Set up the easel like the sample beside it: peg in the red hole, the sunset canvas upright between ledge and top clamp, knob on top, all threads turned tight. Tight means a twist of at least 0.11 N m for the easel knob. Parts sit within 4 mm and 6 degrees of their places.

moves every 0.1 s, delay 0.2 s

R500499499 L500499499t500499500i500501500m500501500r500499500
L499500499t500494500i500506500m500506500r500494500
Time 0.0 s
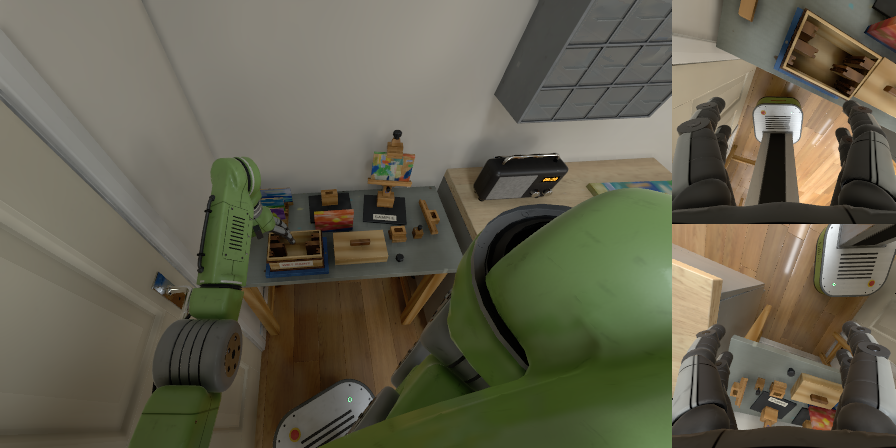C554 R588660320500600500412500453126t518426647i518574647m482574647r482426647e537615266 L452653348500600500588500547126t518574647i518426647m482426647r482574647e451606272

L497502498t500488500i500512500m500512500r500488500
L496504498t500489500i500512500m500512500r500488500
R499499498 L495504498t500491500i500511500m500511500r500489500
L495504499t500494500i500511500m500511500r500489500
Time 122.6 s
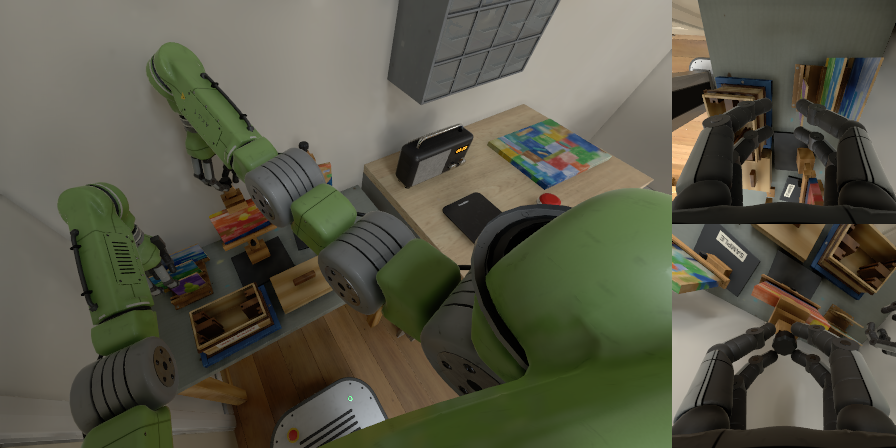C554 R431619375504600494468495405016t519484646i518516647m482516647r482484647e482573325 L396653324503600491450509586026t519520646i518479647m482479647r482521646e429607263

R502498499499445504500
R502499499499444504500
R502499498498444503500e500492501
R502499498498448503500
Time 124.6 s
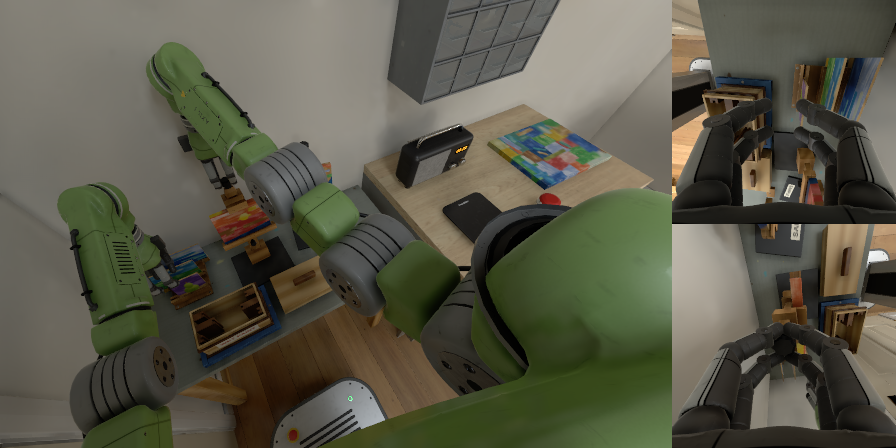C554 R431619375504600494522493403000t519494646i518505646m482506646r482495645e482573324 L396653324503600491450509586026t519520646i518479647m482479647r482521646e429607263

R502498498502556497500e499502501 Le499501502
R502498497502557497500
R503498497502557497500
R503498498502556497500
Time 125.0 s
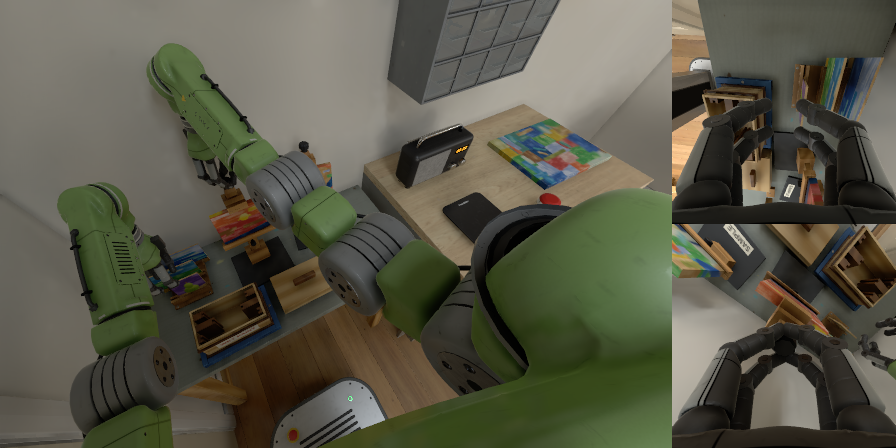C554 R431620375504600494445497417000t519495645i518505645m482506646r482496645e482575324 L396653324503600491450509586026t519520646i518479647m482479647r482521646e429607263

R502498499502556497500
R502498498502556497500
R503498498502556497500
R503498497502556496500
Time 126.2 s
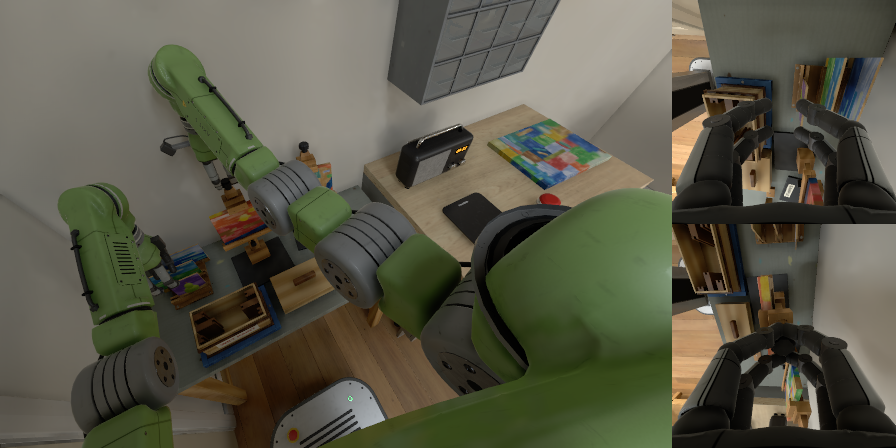C554 R432619374504600494460507591000t519494646i518504645m482506646r482497645e481580325 L396653324503600491450509586026t519520646i518479647m482479647r482521646e429607263

hold
hold
hold
hold
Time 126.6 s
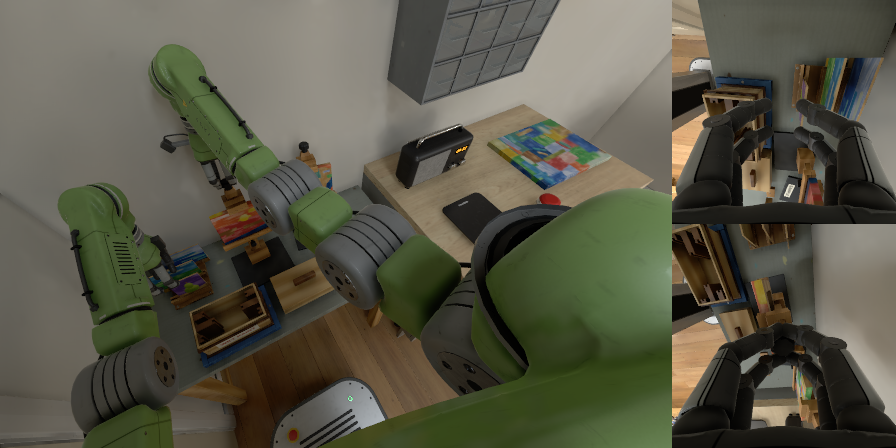C554 R432620374503600494466507594000t519494646i518503645m482506646r482497645e482580325 L396653324503600491450509586026t519520646i518479647m482479647r482521646e429607263

R503498497
hold
R504498497
hold
hold
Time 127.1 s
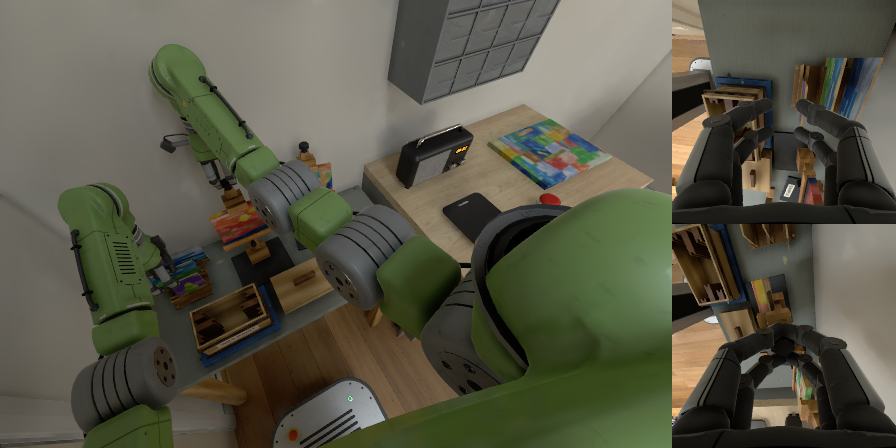C554 R432619374503600494465507594000t519494646i518503645m482506646r482497644e482580325 L396654324503600491450509586026t519520646i518479647m482479647r482521646e430607262

hold
Rt500490500i500504499m500501498r500495500
Rt500486501i500508500m500507500r500491501
Rm500508500
Rt499492501i500510502m500510501r500489502
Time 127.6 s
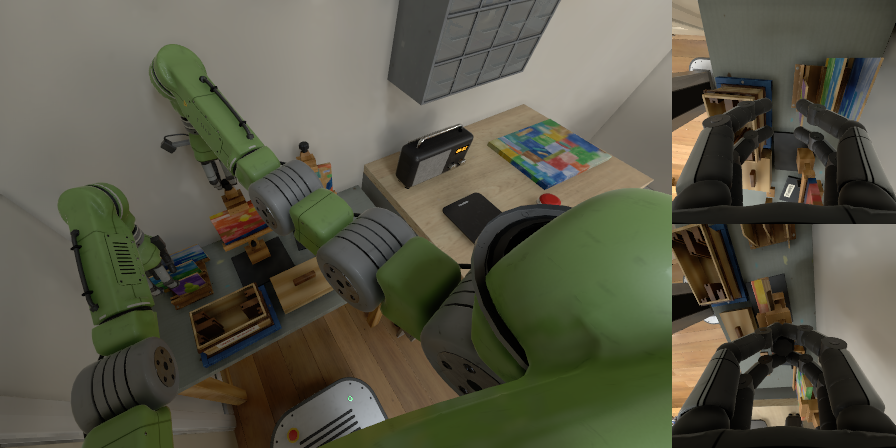C554 R432620374503600493465507594000t519487646i518503644m482509646r482496644e482580325 L396653324503600491450509586026t519520646i518479647m482479647r482521646e430607262

Rt499498500i500512503r500488503
Ri500513503r500487503
Ri500512502r500489502
Ri500506501m500501500r500494501
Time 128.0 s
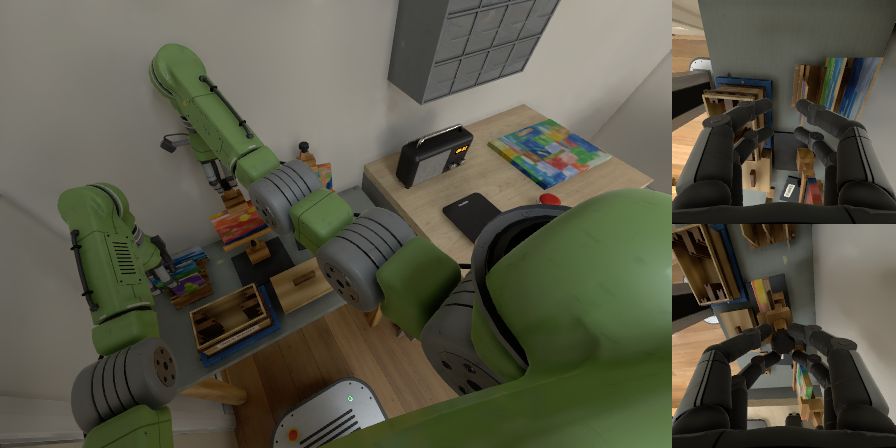C554 R432619374503600494466507594019t518480646i518515646m482518646r482485646e482580325 L396653324503600491450509586026t519520646i518479647m482479647r482521646e429607263

R502499498i500501500r500498500
Rr500501500
hold
hold
R506498493
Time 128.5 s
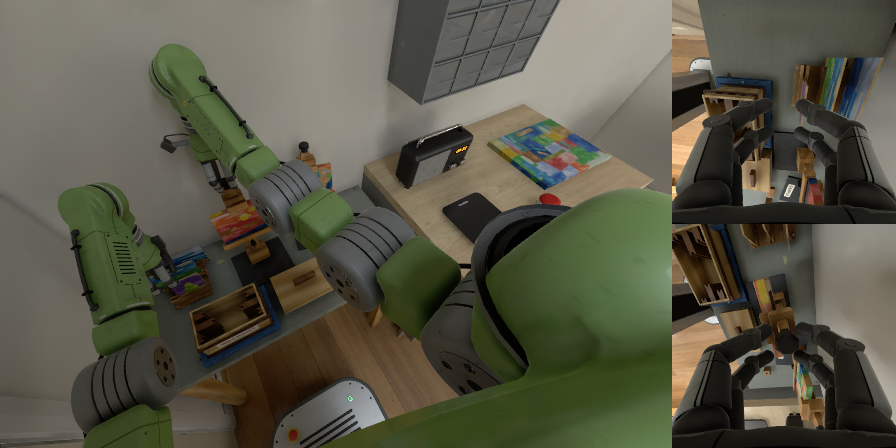C554 R432619374503600494466507594024t518480646i518520647m482519647r482480647e482580325 L396653324503600491450509586026t519520646i518479647m482479647r482521646e429607263

R509497488
R508498489
hold
R501498500i500498500e499495503
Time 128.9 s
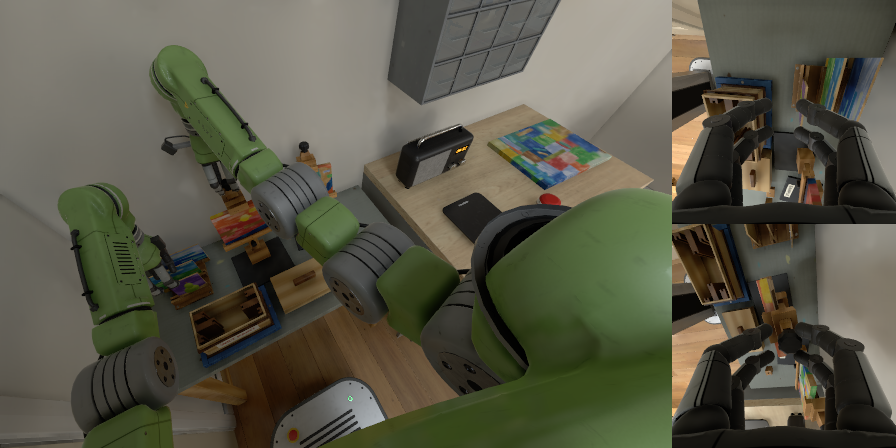C554 R434619371503600494466507594024t518480646i518521647m482519647r482480647e484580322 L396653324503600491450509586026t519520646i518479647m482479647r482521646e429607263

R500499503i500496499e498493504
R499499504i500495499e497493504
R499500503i500499499e498495504
R500499502i500501500e498495503
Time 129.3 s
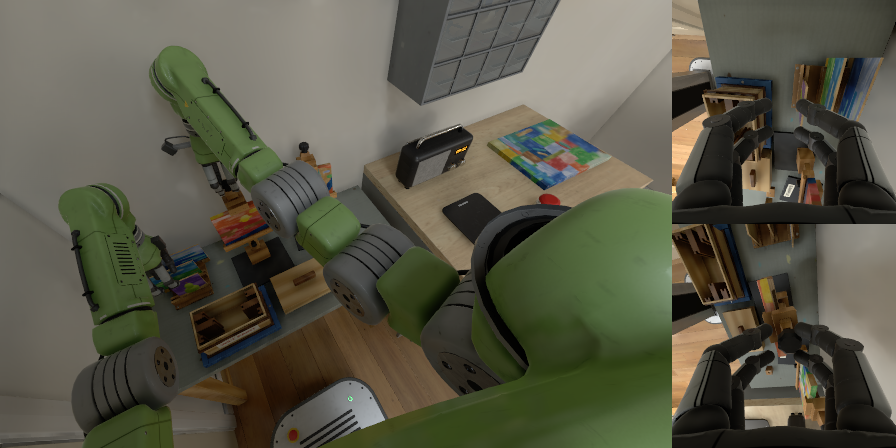C554 R433619373503600493466507594022t518480646i518518646m482519647r482480647e483578323 L396654324503600491450509586026t519520646i518479647m482479647r482521646e429607263

R501498501e499496502
R501489501e499487502 Le499501502
R501478500
R506468492
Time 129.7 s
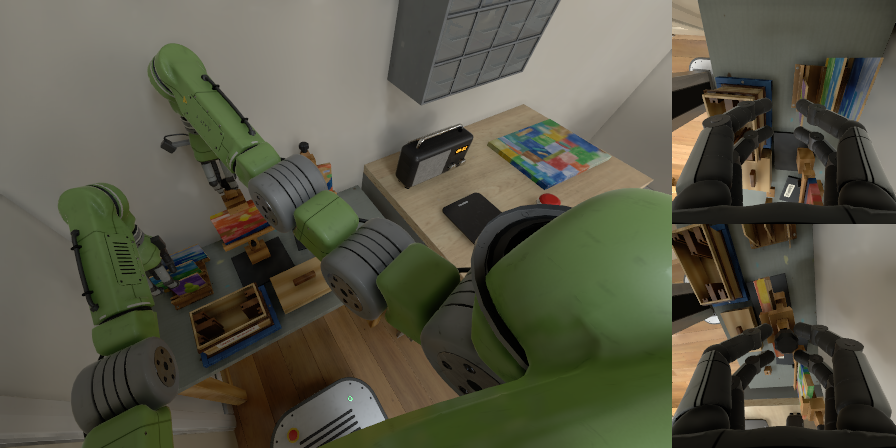C554 R432618374503600493466507594023t518480646i518519646m482519647r482480647e483575324 L396654324503600491450509586026t519520646i518479647m482479647r482521646e429608263

R513466480
R516470474
R516477475
R512486482
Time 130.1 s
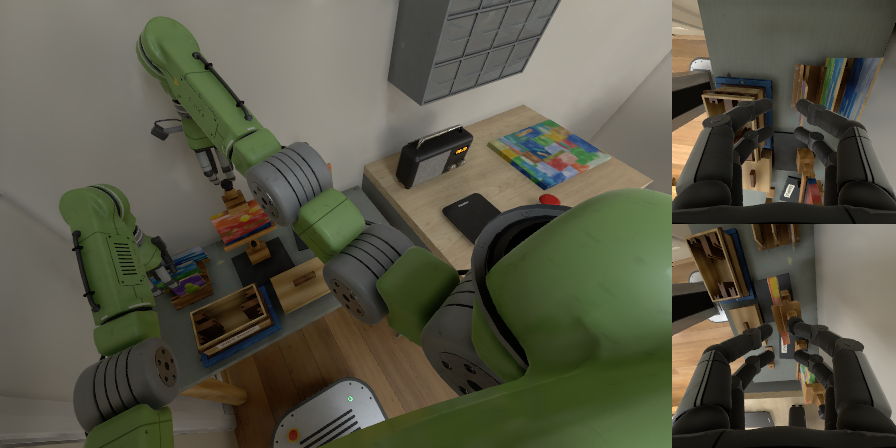C554 R436606368503600494466506594023t518480646i518519646m482519647r482480647e486567319 L396654324503600491450509586026t519520646i518479647m482479647r482521646e430608263

R506494491
hold
hold
hold
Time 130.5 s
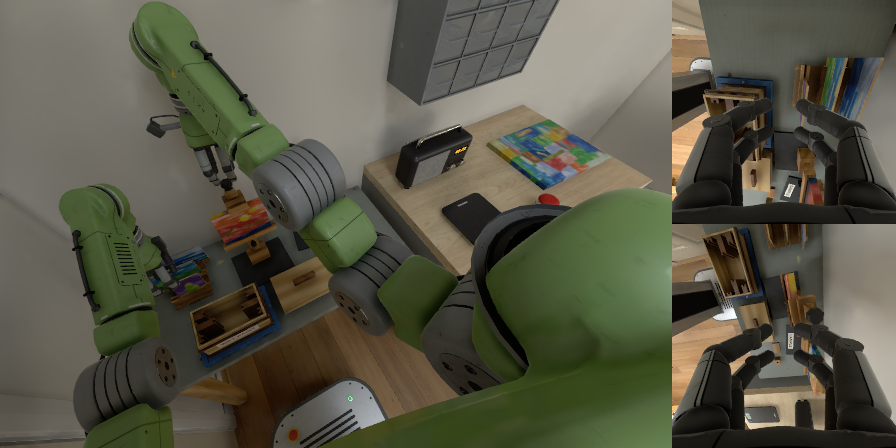C554 R438602364503600494466507594023t518480646i518519646m482519647r482480647e489563316 L395654324503600491450509586026t519520646i518479647m482479647r482521646e429608263

hold
hold
hold
hold
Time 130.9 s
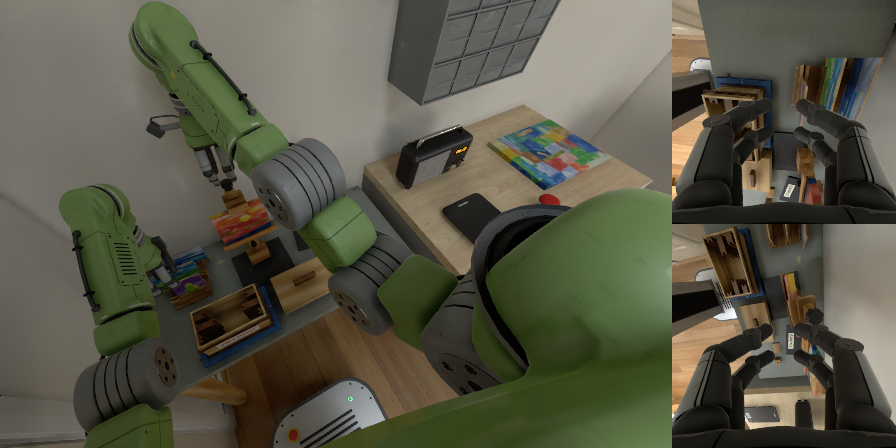C554 R438602364503600494466507594023t518480646i518519646m482519647r482480647e489563316 L396654324503600491450509586026t519520646i518479647m482479647r482521646e429608263

hold
R500499500
hold
hold
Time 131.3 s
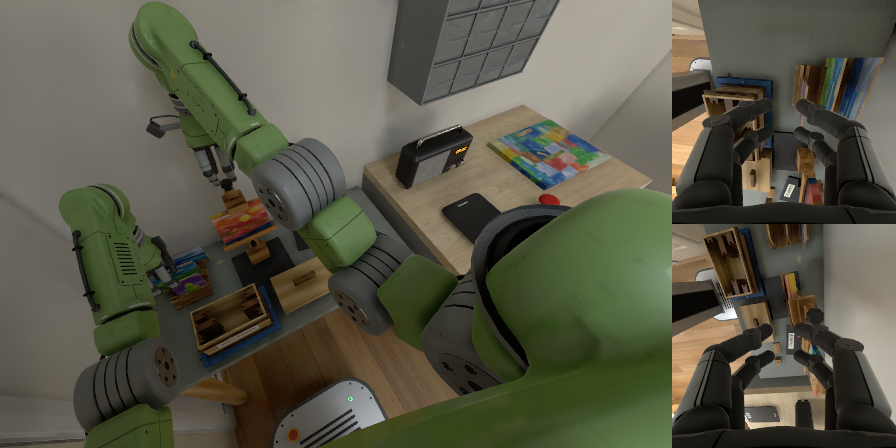C554 R438602364503600494466507594023t518480646i518519646m482519647r482480647e489563316 L396654324503600491450509586026t519520646i518479647m482479647r482521646e429608263

R502500498
L504498502500499499500
L510493510502495496500
L518487520504489493500
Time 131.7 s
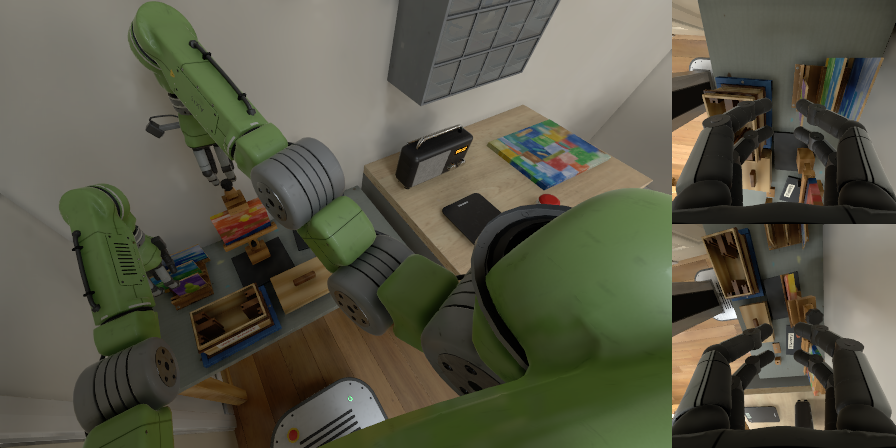C554 R438602364503600494466507594023t518480646i518519646m482519647r482480647e489563316 L396654325504600491449509586026t519520646i518479647m482479647r482521646e429608263

L526482529506484489500
L531479535507481487500
L533478537508480486500
L531480533507482487500
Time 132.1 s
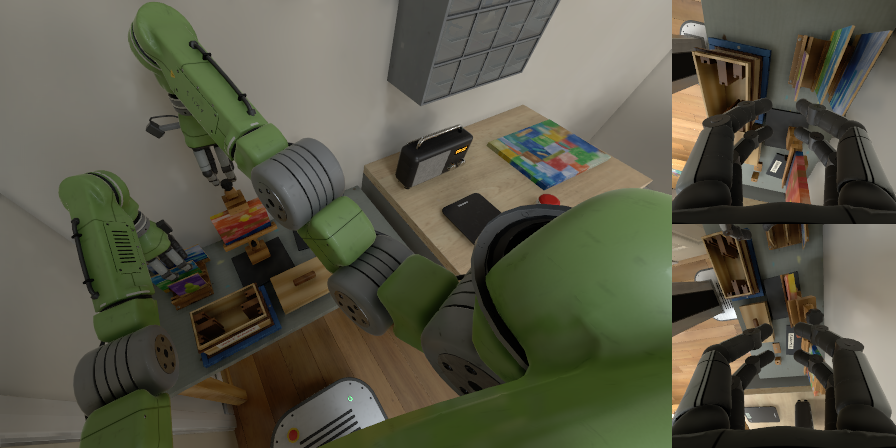C554 R438602364503600494466507594023t518480646i518519646m482519647r482480647e489563316 L406648336518598501434512574026t519520646i518479647m482479647r482521646e428606269

L527490524505487490500
L521499516504492494500
L517505509
L512505505
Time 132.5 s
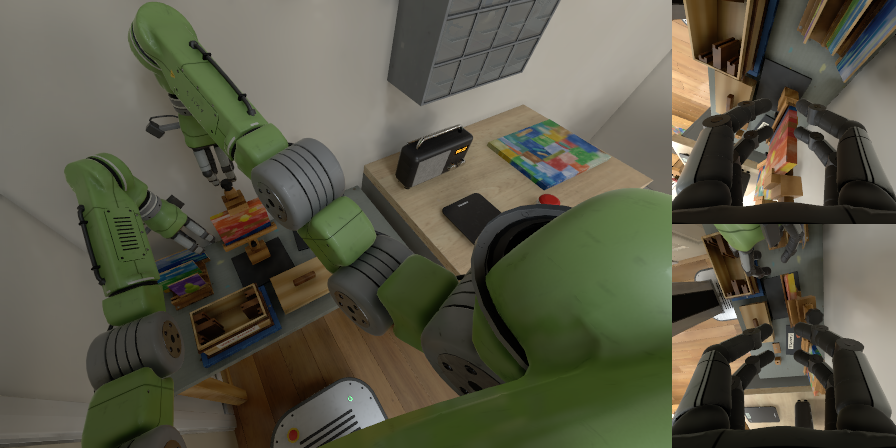C554 R438602364503600494466507594023t518480646i518519646m482519647r482480647e489563316 L417643348531594512423517561026t519520646i518479647m482479647r482521646e428610273

L508503503
L506500502
hold
hold
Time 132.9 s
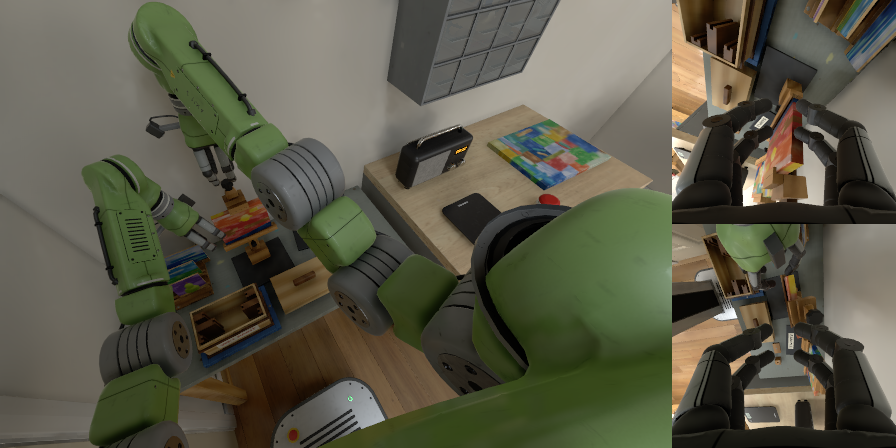C554 R438602364503600494466507594023t518480646i518519646m482519647r482480647e489563316 L420645350531594514423517561026t519520646i518479647m482479647r482521646e429612274

L499499498r500500501
L495498496
L489494493
L485490490
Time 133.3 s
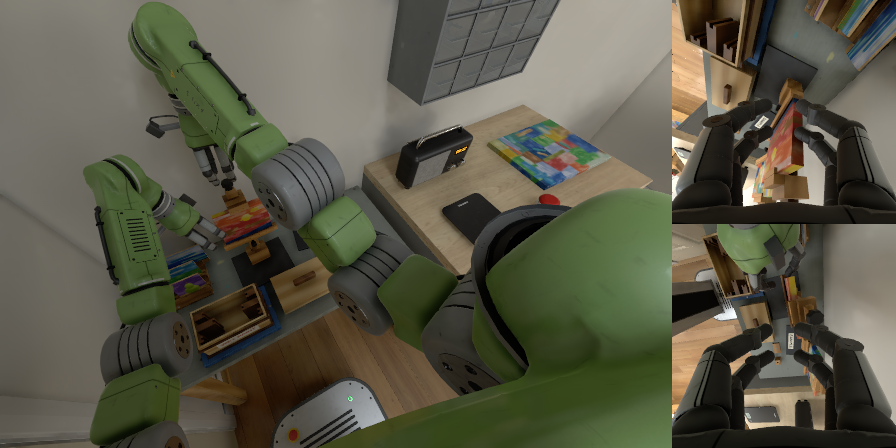C554 R438602364503600494466507594023t518480646i518519646m482519647r482480647e489563316 L420645350531594514423517561026t519520646i518479647m482479647r482521647e429612274

L483487490
L485489491
L492492495
L498497497
